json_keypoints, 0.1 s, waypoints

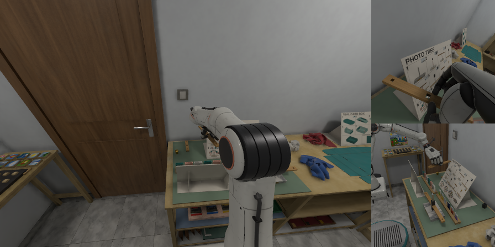R 700 -80 225, 25 6 -97, 24 -97 0, 10, tips 24 44 154, 25 85 157, 9 65 89, -14 61 79, -31 59 72. Base. Camera 31 148 775, 84 -8 -53, -9 -100 0
{"arm": {"points": [671.0, -87.7, 341.0, 696.8, -66.1, 224.8, 704.0, -94.8, 224.9], "thumb": [24.0, 44.2, 154.2], "index": [25.1, 85.5, 156.8], "middle": [8.8, 64.5, 89.0], "ring": [-14.2, 61.1, 79.4], "little": [-31.0, 59.0, 72.0]}, "base": [0.0, 0.0, 0.000]}

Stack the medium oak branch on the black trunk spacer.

{"arm": {"points": [639.0, -170.4, 383.8, 658.8, -145.8, 267.6, 669.5, -162.7, 267.6], "thumb": [25.7, 59.9, 147.7], "index": [27.8, 69.6, 149.0], "middle": [8.9, 63.8, 89.8], "ring": [-14.4, 61.5, 79.0], "little": [-30.2, 58.4, 72.9]}, "base": [0.0, 0.9, 0.000]}
